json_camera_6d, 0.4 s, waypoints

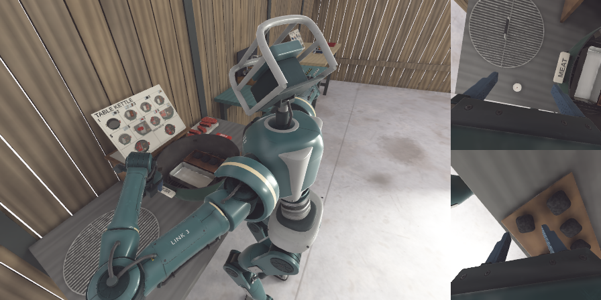R 200 21 1222, 8 79 60, -62 -44 65, 64. L -280 176 715, -19 67 72, 53 -54 65, 110. Base. Camera 856, -7 -79 -61
{"right": {"position": [0.200, 0.021, 1.222], "rotation": [-0.780, 0.425, -0.459, -0.621, -0.437, 0.651], "gripper": 0.064}, "left": {"position": [-0.280, 0.176, 0.715], "rotation": [-0.827, -0.503, 0.250, 0.528, -0.545, 0.652], "gripper": 0.110}, "base": [0.000, 0.000, 0.000]}

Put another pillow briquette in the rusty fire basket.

{"right": {"position": [0.202, 0.061, 1.251], "rotation": [-0.775, 0.430, -0.464, -0.628, -0.439, 0.642], "gripper": 0.064}, "left": {"position": [-0.280, 0.176, 0.715], "rotation": [-0.827, -0.503, 0.250, 0.528, -0.545, 0.652], "gripper": 0.110}, "base": [0.000, 0.000, 0.000]}
